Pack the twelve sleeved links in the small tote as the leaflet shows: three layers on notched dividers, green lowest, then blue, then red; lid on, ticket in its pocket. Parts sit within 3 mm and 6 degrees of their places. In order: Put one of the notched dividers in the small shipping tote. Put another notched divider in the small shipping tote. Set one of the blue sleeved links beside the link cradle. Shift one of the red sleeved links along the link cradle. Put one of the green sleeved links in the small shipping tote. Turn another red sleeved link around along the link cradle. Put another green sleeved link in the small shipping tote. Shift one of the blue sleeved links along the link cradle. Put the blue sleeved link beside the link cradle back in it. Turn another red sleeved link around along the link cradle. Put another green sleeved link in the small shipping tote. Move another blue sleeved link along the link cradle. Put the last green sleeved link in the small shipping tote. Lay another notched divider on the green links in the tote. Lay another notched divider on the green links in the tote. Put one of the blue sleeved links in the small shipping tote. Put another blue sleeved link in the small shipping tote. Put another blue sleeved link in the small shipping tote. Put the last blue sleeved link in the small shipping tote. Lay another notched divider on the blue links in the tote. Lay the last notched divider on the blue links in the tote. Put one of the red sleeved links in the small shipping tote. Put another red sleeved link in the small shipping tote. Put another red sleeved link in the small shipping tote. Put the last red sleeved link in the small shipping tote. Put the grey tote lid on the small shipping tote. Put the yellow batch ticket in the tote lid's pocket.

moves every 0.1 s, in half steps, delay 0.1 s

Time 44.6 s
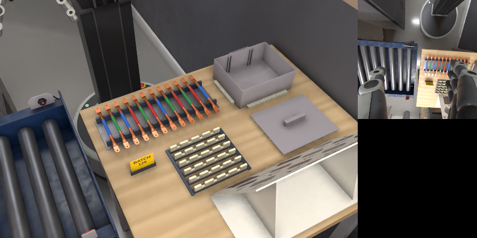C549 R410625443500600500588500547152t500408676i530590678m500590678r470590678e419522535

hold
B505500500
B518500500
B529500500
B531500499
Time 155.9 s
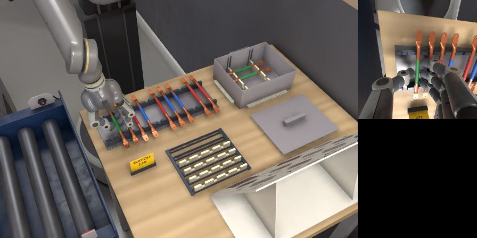C549 R450708429516598508588483544010t500482675i530515678m500515678r470515678e404563474

Rt500499500i500496500m500496500r500495500
Rt500501500i500500499m500501500r500499500
Rt500507498i500498499m500498499r500497499
Rt500513495i500496498m500496498r500496498
Rt500515493i500493498m500493497r500494497
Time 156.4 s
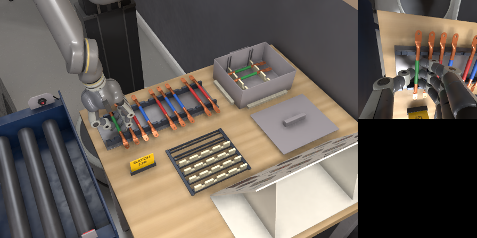C549 R450708429516598508588483544007t500483676i530513678m500513678r470513678e404563474

Rr500493496
Rt500513494i500492497m500492497r500492496
hold
hold
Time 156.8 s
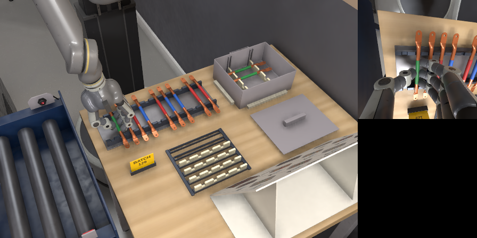C549 R450708429515598508588483544004t500486675i530513678m500513678r470513678e404563474

R500492500r500492497
R502482501
R509472505500504500500
R520464510500508500500
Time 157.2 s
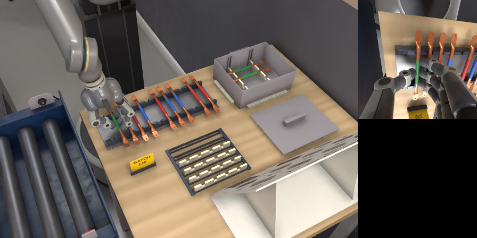C549 R450706429516598508588483544004t500486675i530513678m500513678r470513678e404561475

R550458522500520500500
R580454533500530500500
R600456542499538502500
R609462547499542502500
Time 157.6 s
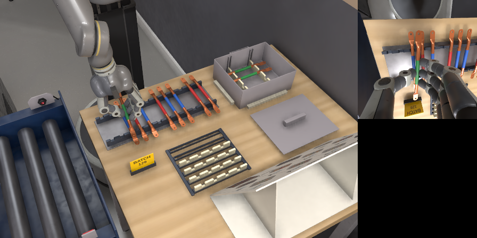C549 R461697433516599505594483531004t500486675i530513678m500513678r470513678e411552479

R612468550502544501500
R612472550502544501500
R607476546500544500500
R603478545500540500500
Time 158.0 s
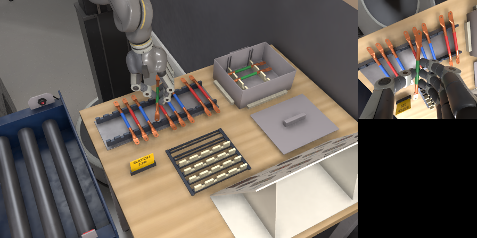C549 R485690444516599500599484498004t500486675i530513678m500513678r470513678e433541484

R599482544500538500500
R598484543501538498500e579486529
R598486541501538498500e564494522
R594486540500538500500e566498523
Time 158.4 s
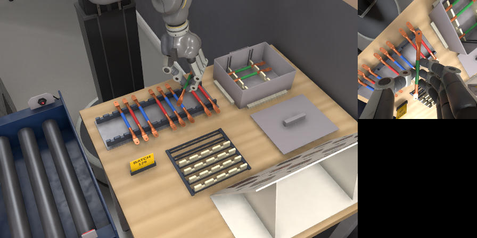C549 R508686453515599495594484468004t500486675i530513678m500513678r470513678e452536491

R592488540502538501500e573498529
R596490541500538500500e578502533
R598494543500538500500
R599496544500538500500
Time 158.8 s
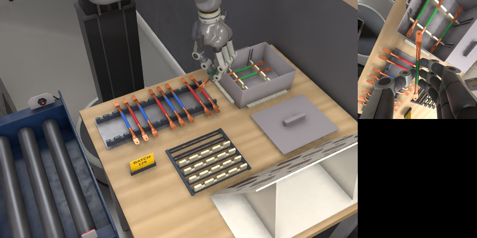C549 R529683462512599491580485442004t500486675i530513678m500513678r470513678e468536497

R606498544500540500500
R608504544500542500500
R599514544500538500500
R579520535500530500500
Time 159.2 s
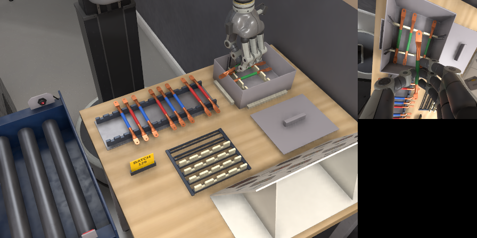C549 R552683472508599489559486420004t500486675i530513678m500513678r470513678e487540504

R548524519500520500500
R522522509499510497500
hold
hold
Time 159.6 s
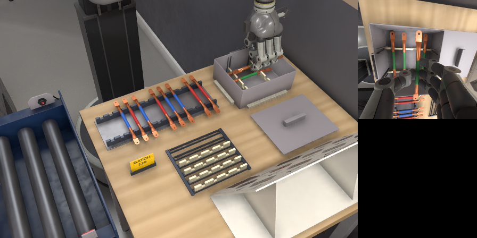C549 R564688477506599488544486411004t500486675i530513678m500513678r470513678e498546508

hold
hold
R498514499
R498528499502500501500
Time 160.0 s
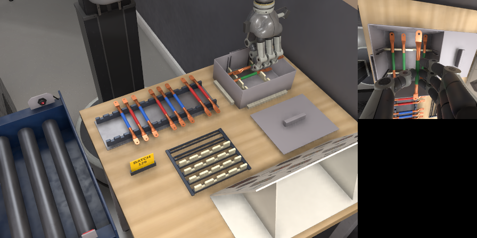C549 R564688477507599487545486412004t500486675i530513678m500513678r470513678e498546508

R500548500
R501560498
R500560500
R500554500
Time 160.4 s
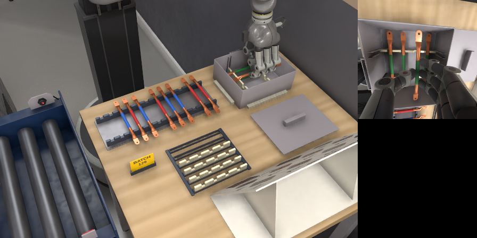C549 R564698477506599488545487411004t500486675i530513678m500513678r470513678e503552505

R498540499
R498524499
R500516500
R500514500
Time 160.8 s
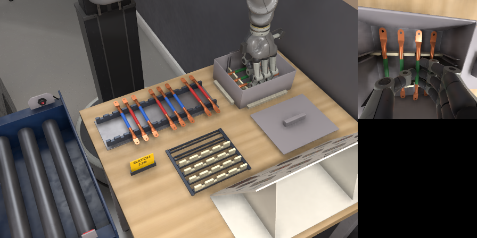C549 R564707477506599488544487411004t500486675i530513678m500513678r470513678e507557504

R500510500
Rt500509497i500494498m500494498r500494498
Rt500503499i500498499m500498499r500498499
Rt500499500i500501500m500501500r500501500
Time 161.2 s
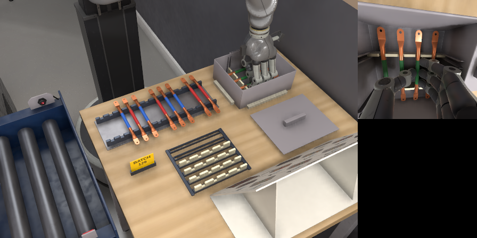C549 R564709477507599488545486412004t500486675i530513678m500513678r470513678e508559504

Rt500498500i500502500m500502500r500502500
hold
Ri500501500
hold
hold
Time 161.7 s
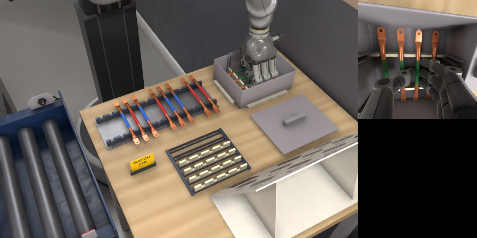C549 R564709477506599488545486412008t500483675i530515678m500515678r470515678e508559504

R500490500t500500499e494494498
R499476502m500501500e487484500
R496456505i500501500r500501500e477472505
R491442503t500498501i500502500e468462509
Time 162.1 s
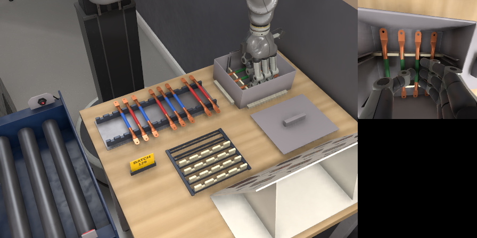C549 R564706477507599488545486412008t500484675i530515678m500515678r470515678e507557504

R483428486m500501500e455454505
R472424468498500499500t500498501r500501500e446452498
R454434439
R440448416m500501500
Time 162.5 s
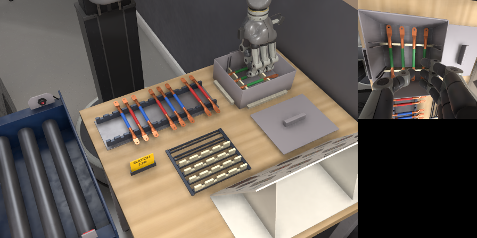C549 R559690473507599487545485412011t500482675i530517678m500516678r470516678e497547505

R433468399498500499500
R432486389t500499500
R433500387498500499500
R433508387
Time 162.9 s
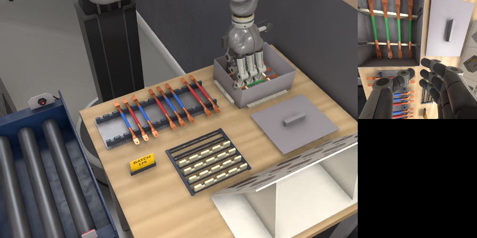C549 R545684450508599485544483412012t500481675i530517678m500517678r470516678e485543498

R432518389496502499500
R433524387
R436534390496500499500
R439542393
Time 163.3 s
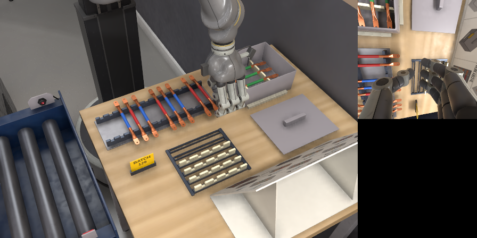C549 R530689425508598484544482412013t500481675i530517678m500517678r470517678e476548485

R445548403496500499500
R454552420
R471548451496500499500
R486536477
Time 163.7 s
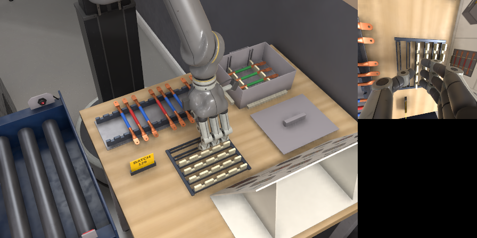C549 R518700405509598483544480412013t500481675i530517678m500517678r470517678e470559472

R496518492
hold
hold
hold
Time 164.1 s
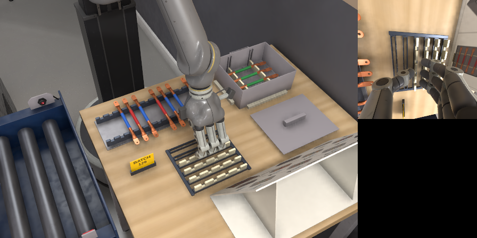C549 R517703404509598482544479413013t500481675i530517678m500517678r470517678e470563469

hold
R502510501
R502518501
R502522501
R500522500e499516491
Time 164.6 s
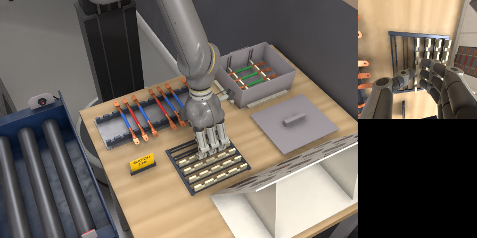C549 R518705404509598481544479413013t500481675i530517678m500517678r470517678e471564469

R499522502
R500518500
R500510500
Rt500499501
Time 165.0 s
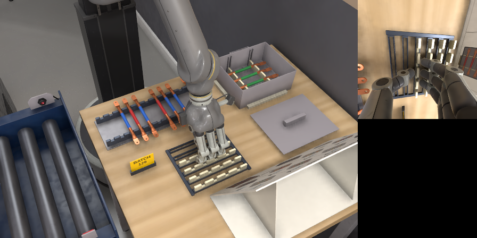C549 R518710403509598481544479413012t500482675i530517678m500517678r470517678e471567467

Rt500502501i500496500m500497500r500496500
Rt500503501m500496500
Rt500503501i500496500m500496500r500496500
Rt500504500i500495500m500496500r500495500
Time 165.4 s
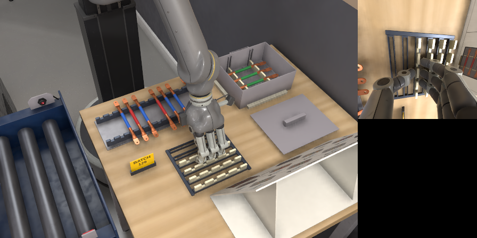C549 R518710404509598481544479413008t500484675i530514678m500515678r470514678e471568467

Rt500501500m500496500
Rt500499500i500501500m500496500r500501500
Rt500504498i500499499m500499499r500498499
Rt500511496i500495498m500496498r500495498
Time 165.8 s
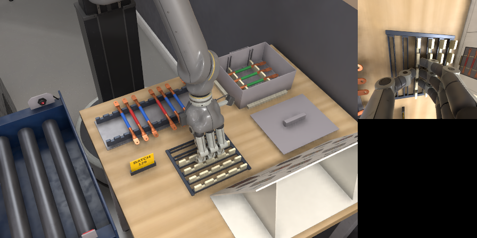C549 R518710404509598481544479413003t500485676i530512678m500512678r470512678e471568467

Rt500518492i500491496m500493496r500491496
Rt500518491i500490496m500491496r500490496
Rt500517492
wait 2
R500492500
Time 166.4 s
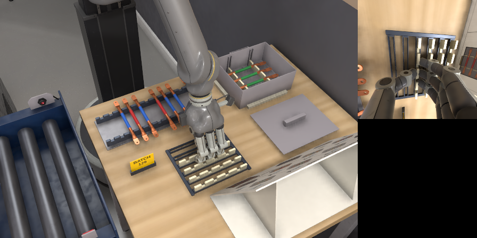C549 R518710404509598481544479413000t500488675i530512678m500512677r470512678e471568467

R502480501
R503466505500502500500
R508454515500510500500
R522444543501526503500
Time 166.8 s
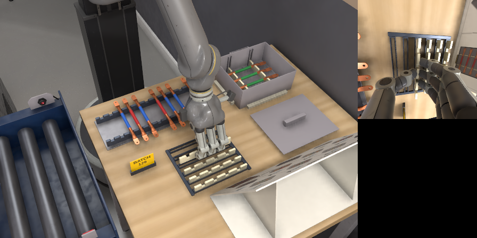C549 R518705405509598481542479412000t500488675i530512678m500512677r470512678e470565469

R536438572501544503500
R548438595501558504500
R552444607503566505500
R555452612505570504500
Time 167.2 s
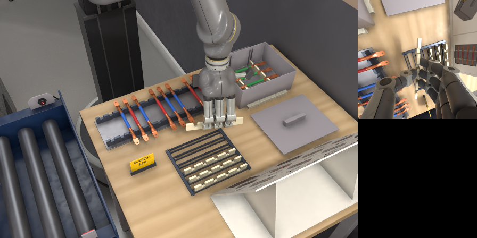C549 R526692421501598480509480402000t500488675i530512678m500512677r470512678e481553483

R554458614505572504500
R556464614505572504500e550482574
R560470617505574504500e542490566
R558478617505574504500
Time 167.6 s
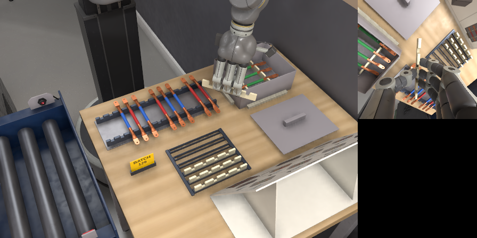C549 R538683446490599486457483411000t500488675i530512678m500512677r470512678e493546503

R556486614506572502500
R551498604506566500500
R542512587506556502500
R527524555504536501500
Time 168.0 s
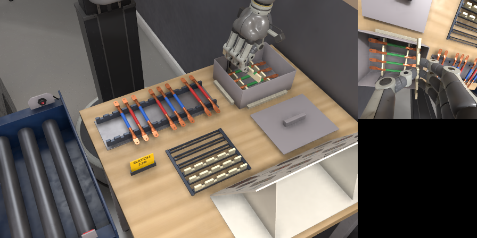C549 R550681471485599497418486444000t500488675i530512678m500512677r470512678e501545515

R512526527503516499500
R503516509501506498500
hold
hold
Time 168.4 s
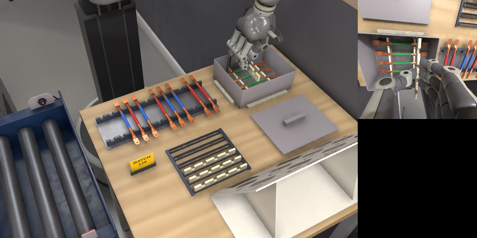C549 R553685476485599499412486455000t500488675i530512678m500512677r470512678e505548517

R499510502503500499500
R500518500503500497500
R501518498
R501512496501500498500
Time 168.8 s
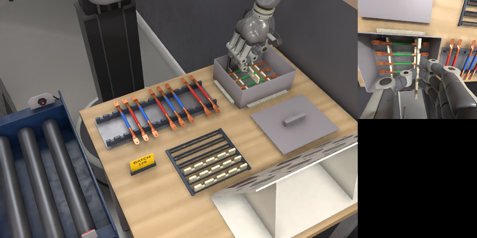C549 R553688476486599501412488455000t500488675i530512678m500512677r470512678e506549516

R501506496499500497500
R501504496497500497500
R500506500495500496500
R499506502493500496500
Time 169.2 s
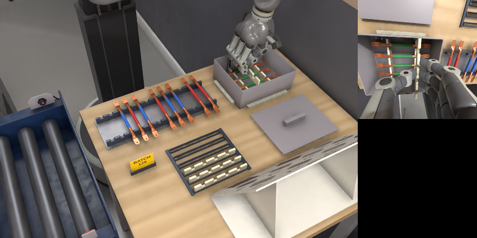C549 R553689476487599500411489455000t500488675i530512678m500512677r470512678e506550516

R499508502492500498500
R499510502494500498500
R499512502
R497512503
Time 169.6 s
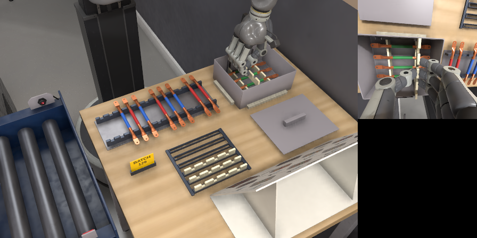C549 R553692476489599495411488455000t500488675i530512678m500512677r470512678e507549518

hold
hold
hold
hold
R500514500
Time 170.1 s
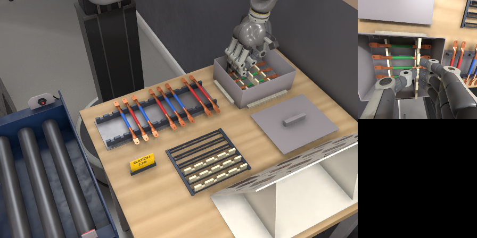C549 R553693476489599495411488455000t500488675i530512678m500512677r470512678e507550518

R500530500
R501542498
R501542498
R499532502
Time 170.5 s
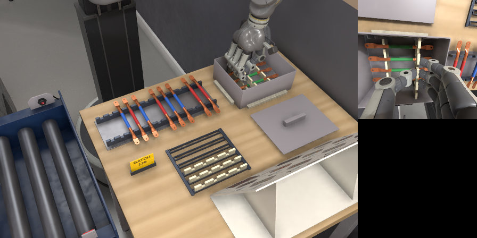C549 R553698476489599495411488455000t500488675i530512678m500512677r470512678e510553516

R499518502
R500508500
Rt500512495i500493498m500493498r500492497
Rt500504498i500498499m500498499r500497499
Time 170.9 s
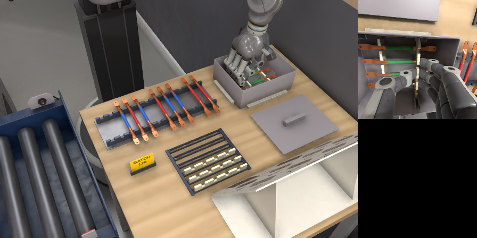C549 R553703476489599495411488455000t500488675i530512678m500512677r470512678e512556515

Rt500499500i500501500m500501500r500501500
Rt500498500i500502500m500502500r500502500
Rt500497500i500503500m500503500r500504500
Ri500503500m500503500
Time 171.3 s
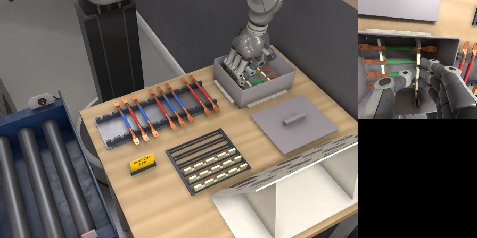C549 R553703476489599495411488455004t500486675i530513678m500513678r470513678e512556515

Rt500498500
Rt500498500
Rt500498500i500501500r500501500
Rt500498500i500501500m500501500
hold
Rt500498500
hold
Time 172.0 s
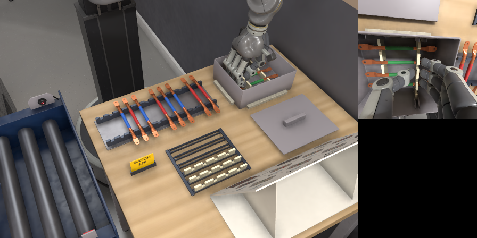C549 R553703476489599495411488455012t500482675i530517678m500517678r470517678e512556515

R500498500
R500490500
R501478503
R502462501500498500500
R503448497500496500500
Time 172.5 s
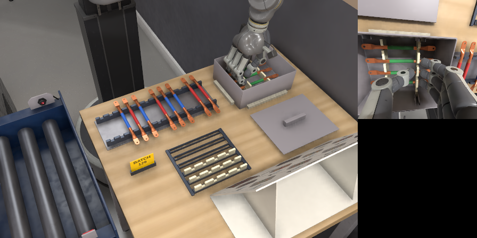C549 R553700477489599495411488455013t500481675i530517678m500517678r470517678e511555516

R498438480499488502500
R488440458499476502500
R473452426499458502500
R462464402499444504500
